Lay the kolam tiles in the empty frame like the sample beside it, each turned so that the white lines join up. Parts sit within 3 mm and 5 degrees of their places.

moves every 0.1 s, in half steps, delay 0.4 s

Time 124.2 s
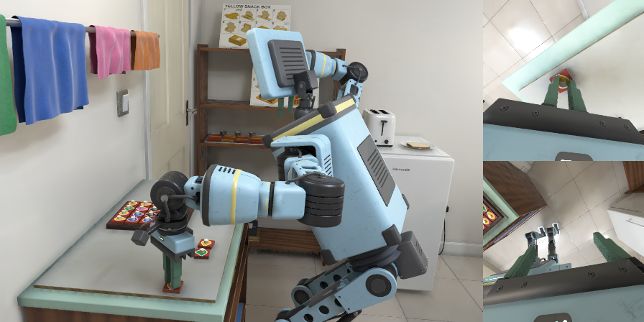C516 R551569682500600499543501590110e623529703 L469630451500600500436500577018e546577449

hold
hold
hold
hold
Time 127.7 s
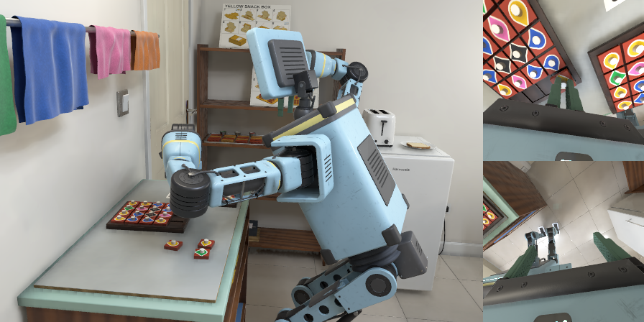C516 R551569682500600499543501590110e623529703 L460624560500600500573500568011e474589487

L500510500
hold
hold
L500502500500500500510
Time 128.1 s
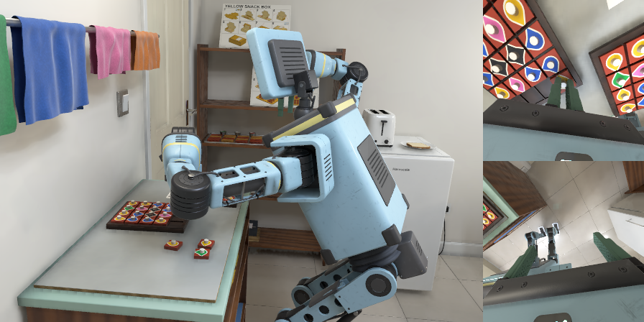C516 R551569682500600499543501590110e623529703 L460627560500600500574500567011e474590486

L500502500500500500509
L500502500
hold
L500494500500500500507
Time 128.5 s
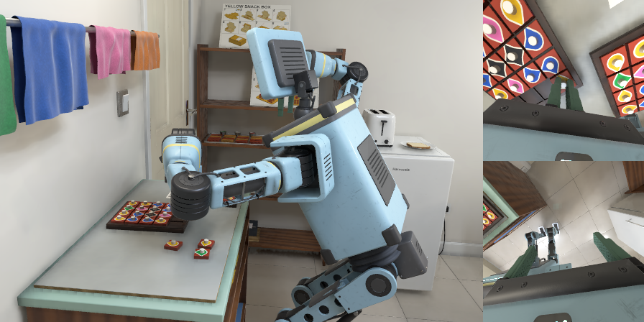C516 R551569682500600499543501590110e623529703 L460628560500600500574500567013e475590486

L500482500
L507470483500494500500
L518466452500486500500
L530472423500478500500
L538488404500472500500
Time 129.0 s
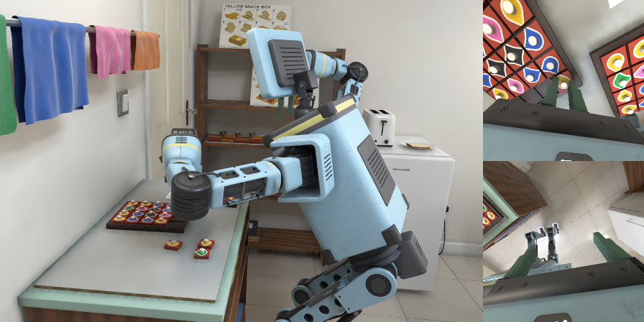C516 R551569682500600499543501590110e623529703 L460627560500600500574500567026e475590486

L541498394500470500500
L541500394500472500500
L541500394500472500500
L541500396500472498500e629478433
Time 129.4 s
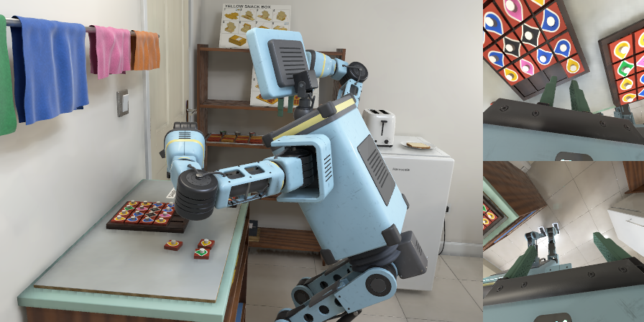C516 R551569682500600499543501590110e623529703 L464621551500600500567500574027e481587478

L540500400498474498500e628482447
L537502411498476500500e619484464
L530504425500480500500e602490477
L521508444500484500500
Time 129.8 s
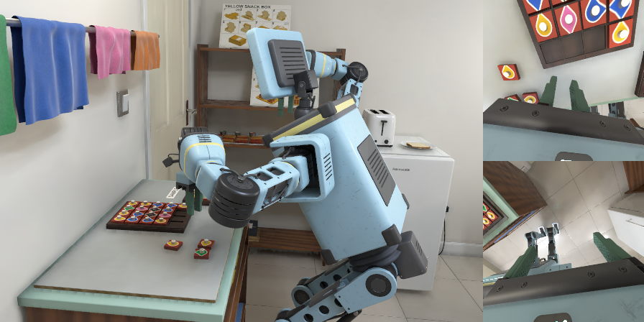C516 R551569682500600499543501590110e623529703 L473621527499600501549500587027e505582459

L513514463500488498500
L507516483
L502512496
hold
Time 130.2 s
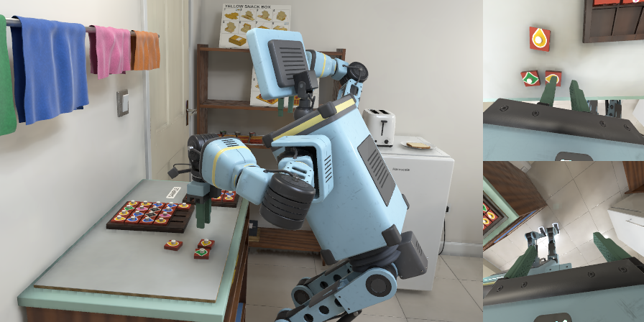C516 R551569682500600499543501590110e623529703 L481621507500600500532500595027e532578450

L498502502
hold
hold
L500512500
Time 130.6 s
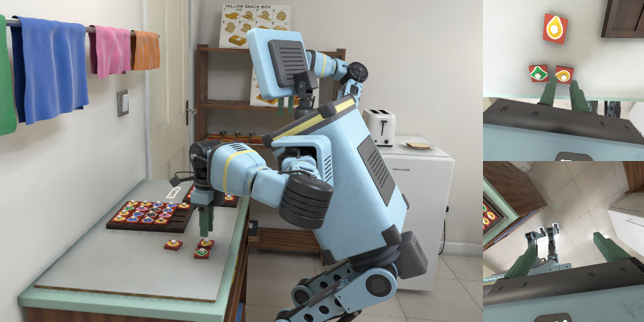C516 R551569682500600499543501590110e623529703 L483624502500600500527500596027e539578450

L498524500500500500496
L498526500
L498524502500500500496
L500518500
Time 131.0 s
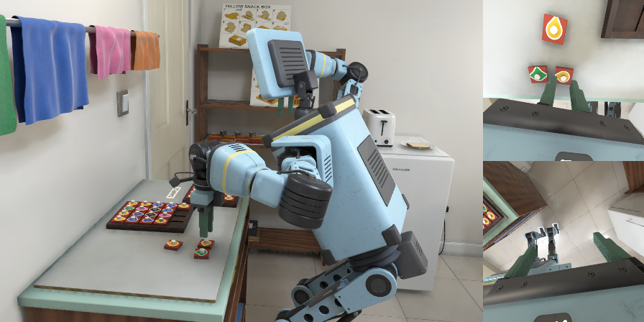C516 R551569682500600499543501590110e623529703 L483624503500600500527500596027e538578450

L500512500
hold
hold
L500504500500500500482
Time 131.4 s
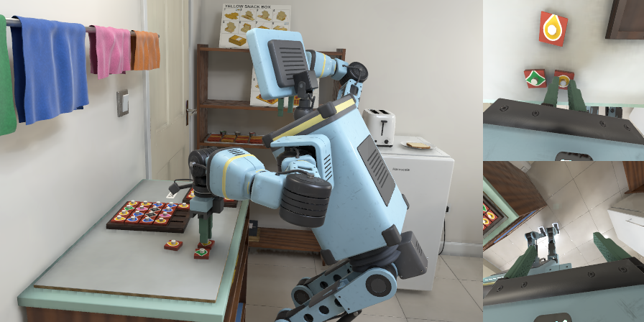C516 R551569682500600499543501590110e623529703 L483629503500600500527500596019e539577450

hold
hold
hold
hold
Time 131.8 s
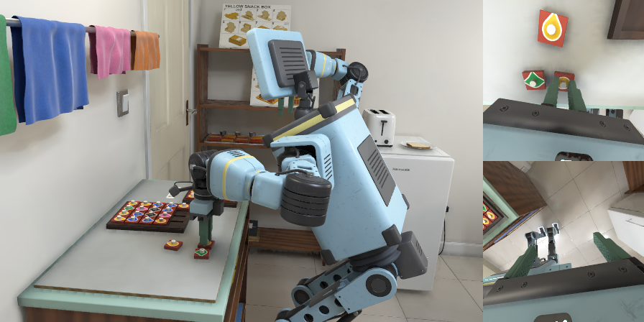C516 R551569682500600499543501590110e623529703 L483630503500600500527500596019e539577450

hold
L500488500
L496472504
L486452527500496500500e452510506
L473444557500494500500e411518512
L457464584500492500500
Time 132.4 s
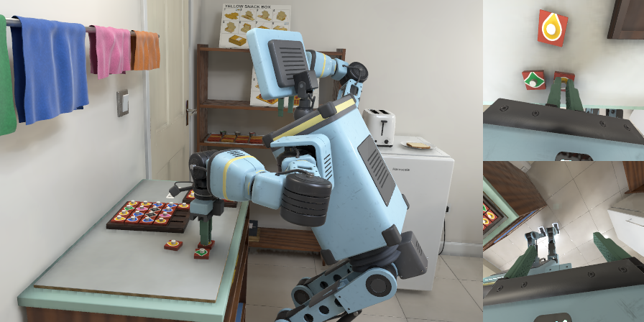C516 R551569682500600499543501590110e623529703 L483630503500600500527500596011e539577450

L448488601500492500500
L447498609500492500500
L447500609500490502500
L450500601500492502500
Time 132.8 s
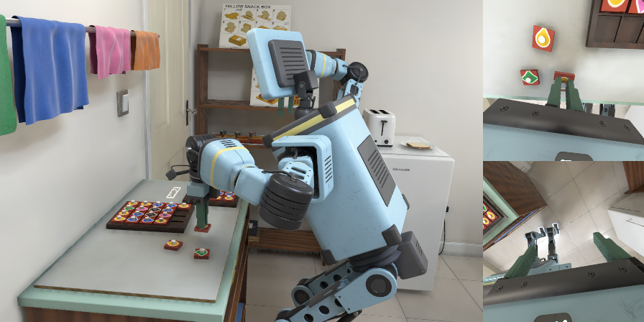C516 R551569682500600499543501590110e623529703 L478620511500600500524500597011e529579451

L456502590500494500500
L464508573500494500500e433514564
L474514552e460504544
L486516527502498502500e484502519
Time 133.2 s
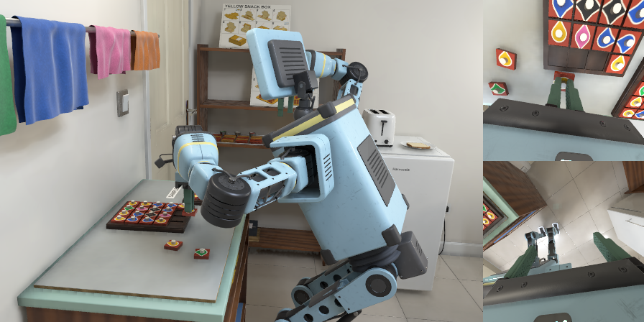C516 R551569682500600499543501590110e623529703 L466620535500600500517500599011e497584463

L497518508e498508502
L500512500e502506498
L500504500500500500500
hold
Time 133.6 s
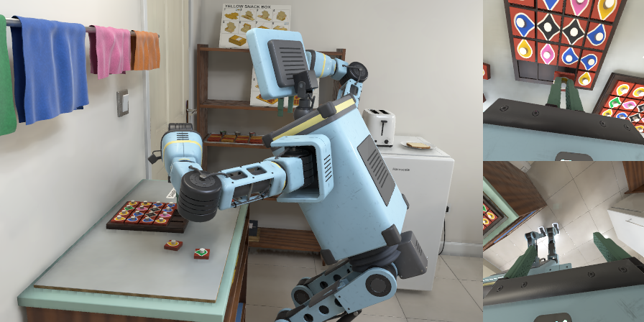C516 R551569682500600499543501590110e623529703 L459622549500600500514500599011e481587478

hold
L502504500
L500508500
L500514500
L500516500500498500500
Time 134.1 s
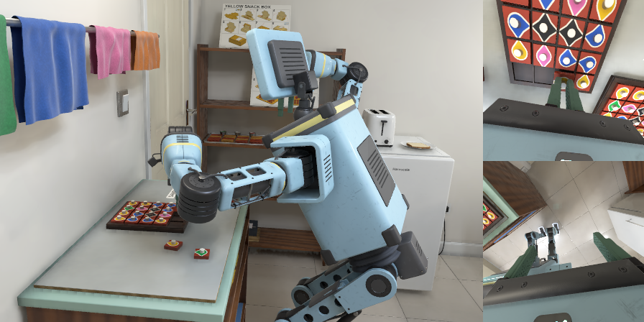C516 R551569682500600499543501590110e623529703 L459624550500600500513500599011e481588478

L500512500
L500508500
hold
L500502500
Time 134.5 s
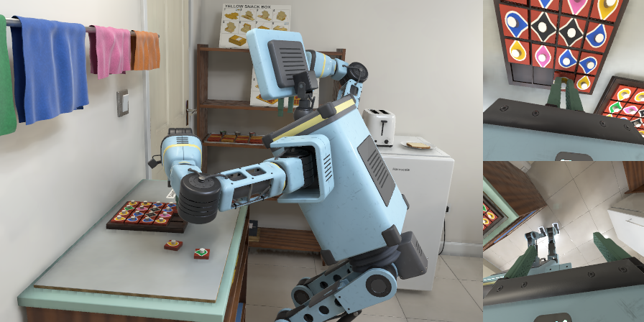C516 R551569682500600499543501590110e623529703 L459626550500600500513500599011e481589478

hold
hold
L500502500500500500510
L500502500500500500508
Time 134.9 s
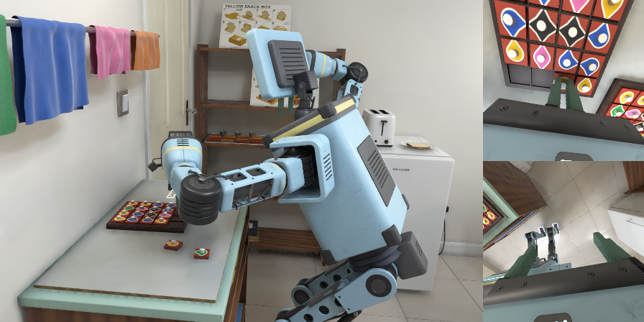C516 R551569682500600499543501590110e623529703 L459628550500600500512500599011e481589477

hold
hold
L500494500500500500507
L500482500
L506470481
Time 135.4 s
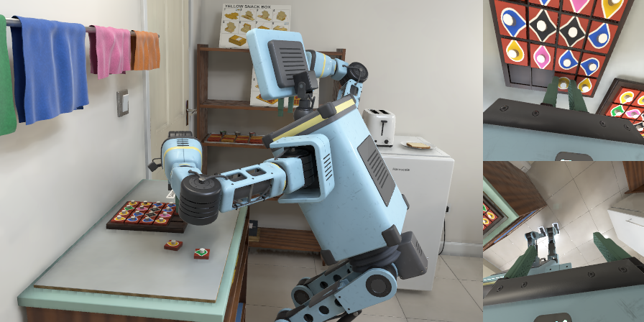C516 R551569682500600499543501590110e623529703 L459628550500600500512500599019e481589477

L518464448
L529472419
L538488400
L539498390500498500500
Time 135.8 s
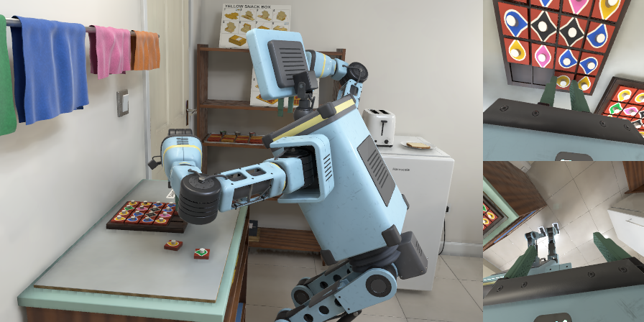C516 R551569682500600499543501590110e623529703 L459625549500600500512500599026e481589478

L539500388
L541500390500498498500
L539500390e633478455
L537502396e624486469
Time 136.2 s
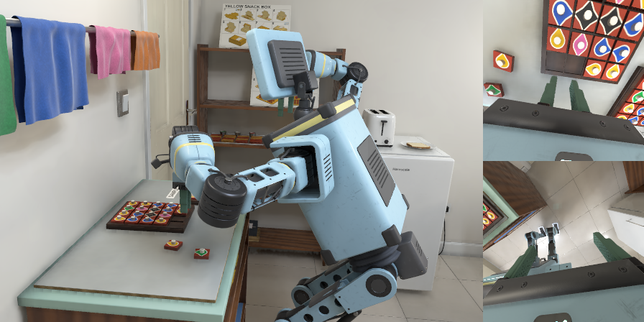C516 R551569682500600499543501590110e623529703 L466620530500600501512500599026e495585465

L534502407e609490483
L529504421498498500500e588494492
L523508438
L513512459
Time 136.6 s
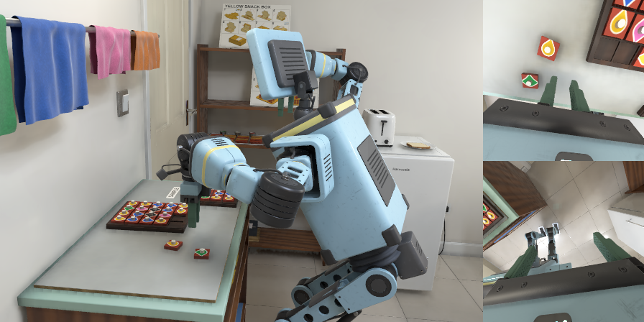C516 R551569682500600499543501590110e623529703 L475620506500600501511499599026e524578452

L504516482
L500514498
hold
L500500500
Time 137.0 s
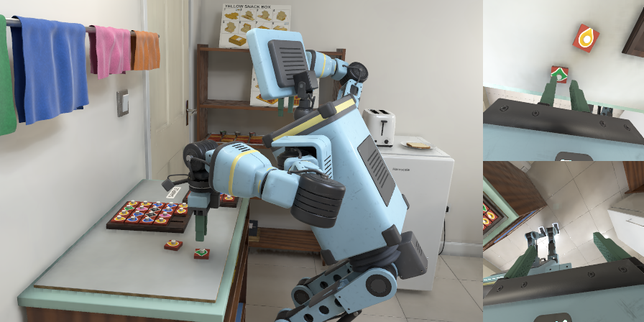C516 R551569682500600499543501590110e623529703 L481622490500600500510500600026e545577449

hold
hold
L500512500
L500524500500500500496
L500528500
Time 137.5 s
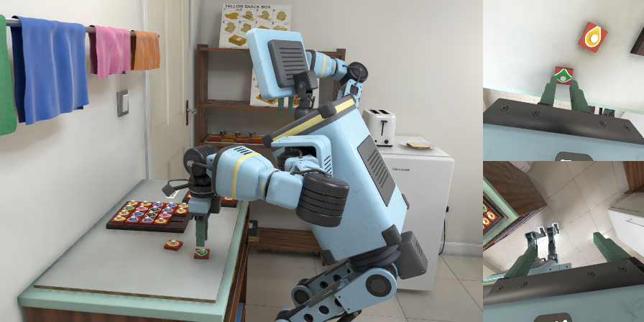C516 R551569682500600499543501590110e623529703 L481624489500600500510500600026e547577450

L500526500500500500496
L500518500
L500510500
L500506500
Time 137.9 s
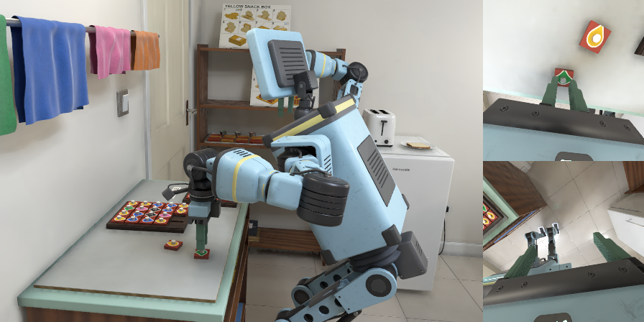C516 R551569682500600499543501590110e623529703 L481627489500600500510500600022e548576450

hold
hold
L500504500500500500482
hold
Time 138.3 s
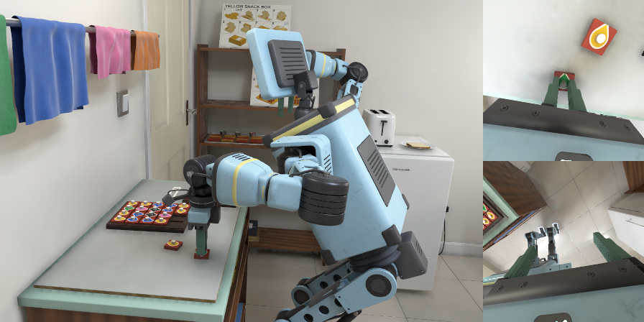C516 R551569682500600499543501590110e623529703 L481630489500600500510500600018e548576450

hold
hold
hold
hold
L500488500e498504500
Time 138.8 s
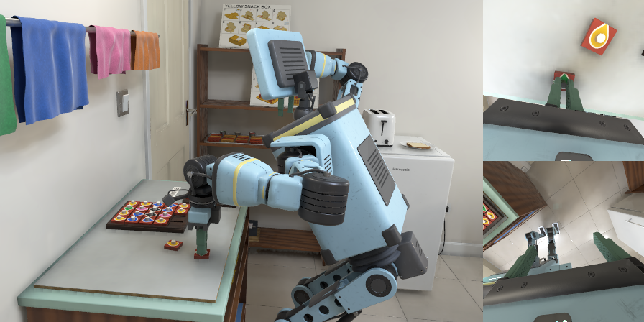C516 R551569682500600499543501590110e623529703 L481630489500600500510500600011e548576450

L496470504e492506499
L486452529e462506499
L473444561500502500500
L460464590500504498500
L451488609500504498500
L450498615500504500500
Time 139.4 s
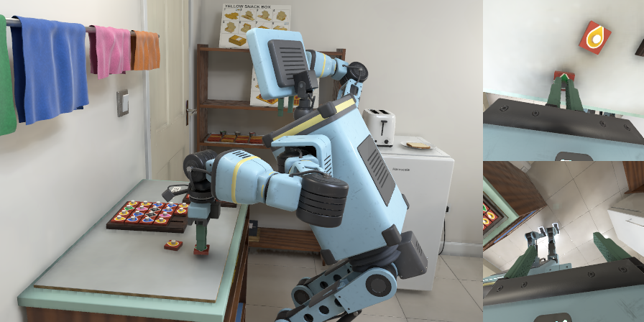C516 R551569682500600499543501590110e623529703 L481626490500600500510500600011e547577449

L450500615
L453500606500502502500
L458502596
L467508579502502500500
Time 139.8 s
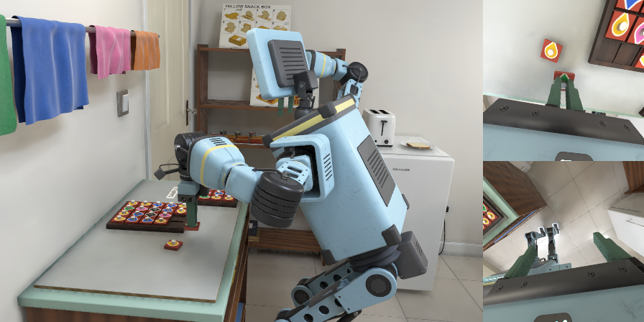C516 R551569682500600499543501590110e623529703 L471620511501600500512500599011e524578452

L475514558502502500500e447510543
L487518531
L495516508500502502500
L500512500
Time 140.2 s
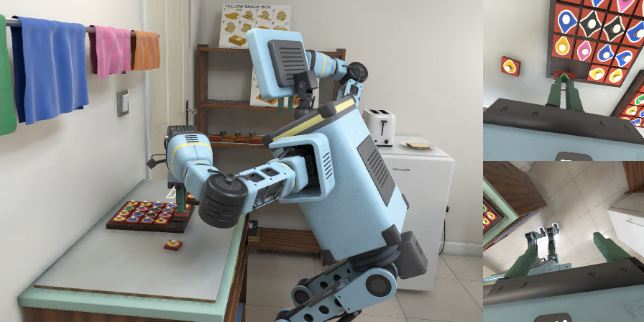C516 R551569682500600499543501590110e623529703 L461620533500600500514500599011e496585464

hold
hold
hold
L500504498
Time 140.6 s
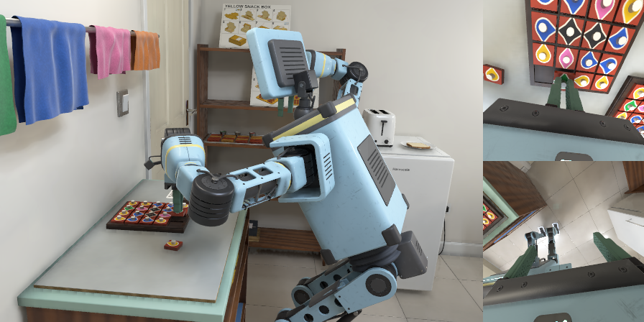C516 R551569682500600499543501590110e623529703 L459624539500600500515500599011e488586470

L500510498
L500514500
L500516500
L500514500
L500510500
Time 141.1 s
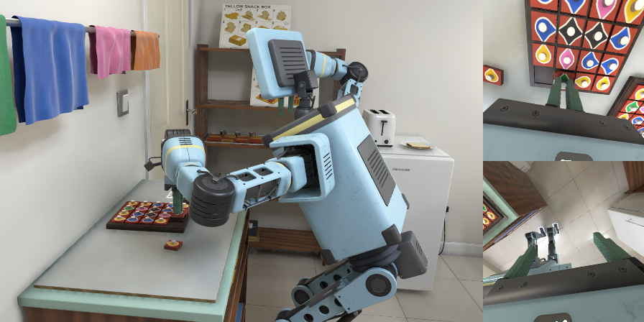C516 R551569682500600499543501590110e623529703 L459625539500600500515500599011e489587470

hold
hold
L500500500
hold
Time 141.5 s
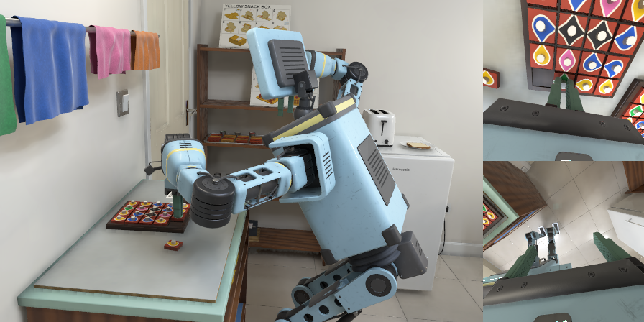C516 R551569682500600499543501590110e623529703 L459628539500600500515500599011e489587469

hold
hold
L500500500500500500510
L500500500500500500508
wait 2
L500496500500500500507
L500484500
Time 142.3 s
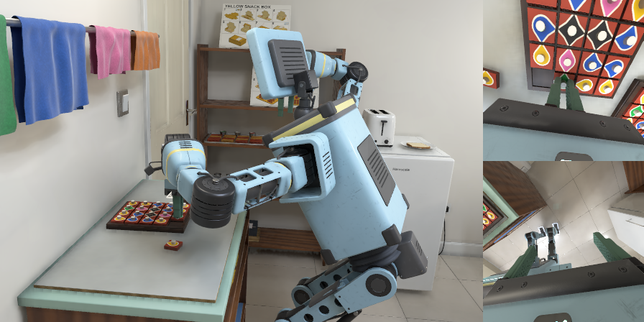C516 R551569682500600499543501590110e623529703 L459628539500600500515500599019e489587469

L501472486
L502466452500498500500
L505472417500496500500
L507486393500496500500
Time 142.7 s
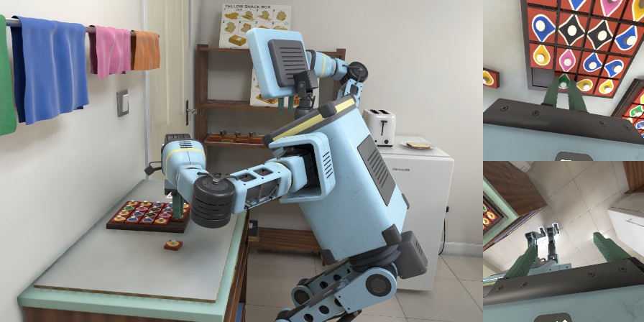C516 R551569682500600499543501590110e623529703 L459627539500600500515500599025e489587469

L507496389500496498500
L505500395500496498500
L506504411500496500500
L504508429e558490479
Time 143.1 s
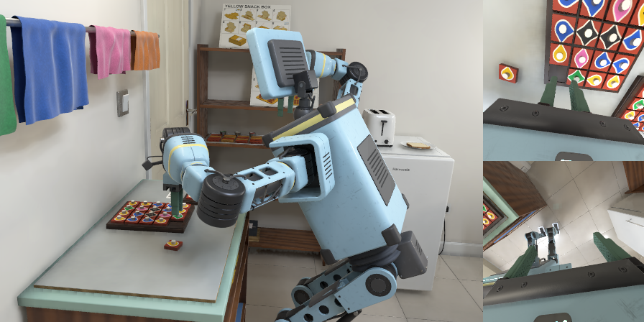C516 R551569682500600499543501590110e623529703 L459621529500600500514500599026e497584464

L502512452
L500516478
L499514494
L500508500
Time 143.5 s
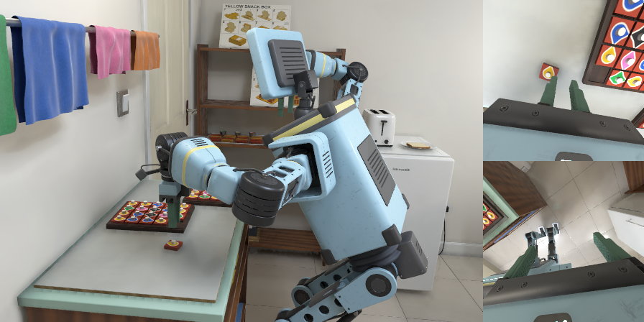C516 R551569682500600499543501590110e623529703 L461621506500600500511499599026e517578454

L500502500500498500500
hold
hold
L500512502
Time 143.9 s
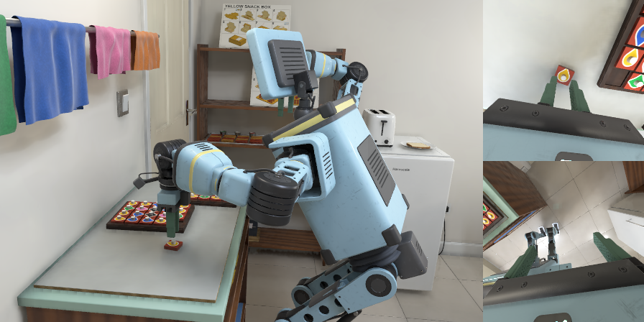C516 R551569682500600499543501590110e623529703 L461624500500600500510500599026e522578452

L500524502500500500496
L500528500
L502524500500500500497
L500518500
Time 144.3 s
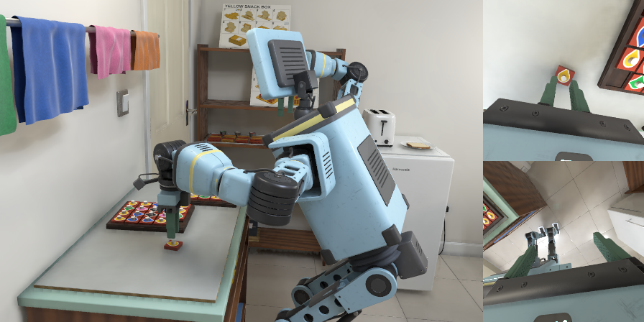C516 R551569682500600499543501590110e623529703 L461624499500600500510500600026e522578452

L500512500
hold
hold
L500502500500500500481
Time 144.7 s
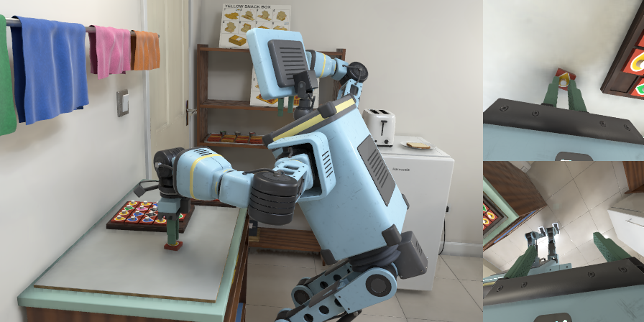C516 R551569682500600499543501590110e623529703 L461629500500600500509500600019e522577452

hold
hold
hold
hold
